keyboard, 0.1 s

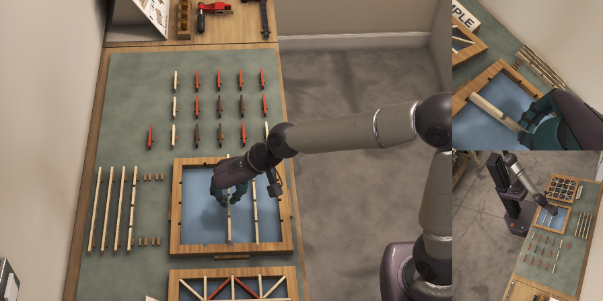R -15 1191 846, -5 100 5, -100 -5 -5, 1, tips 15 38 124, 23 54 126, 6 54 125, -10 43 56, -22 42 51. Base. Camera 1254, -1 77 64, 100 2 0

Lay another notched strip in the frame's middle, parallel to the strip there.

> d1 f2 x1
